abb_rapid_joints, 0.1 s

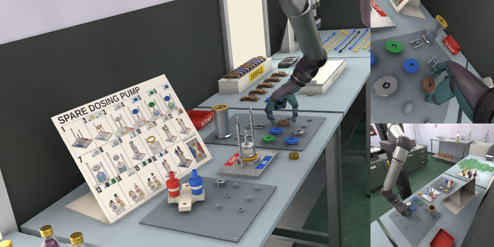R joints 21 104 -41 67 -52 -59 43, 480 -309 831, 1 -3 -100, 97 25 0, 52, tips 15 13 125, 24 81 126, 6 81 125, -10 40 65, -21 39 59. Torso joints 977. Base. Camera -12 1119 1369, 50 -80 -32, -86 -49 -13
MoveAbsJ [21.1,103.6,-40.5,67.3,-52.5,-58.5,42.9], vmax, fine, tool0;
g_MoveTo 52.5;
Set_thumb [14.9,13.4,124.6];
Set_index [24.2,80.8,125.7];
Set_middle [6.3,81.0,125.3];
Set_ring [-10.1,40.0,64.6];
Set_little [-21.5,39.2,59.4];
Set_torso [976.8];
Set_base [0.0,0.0,0.0];

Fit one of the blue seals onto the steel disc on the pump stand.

MoveAbsJ [18.2,99.7,-40.7,73.9,-52.2,-60.2,42.0], vmax, fine, tool0;
g_MoveTo 52.6;
Set_thumb [14.8,13.6,124.6];
Set_index [24.2,81.6,125.1];
Set_middle [6.3,80.9,125.3];
Set_ring [-10.1,40.1,65.4];
Set_little [-20.9,39.3,59.0];
Set_torso [975.9];
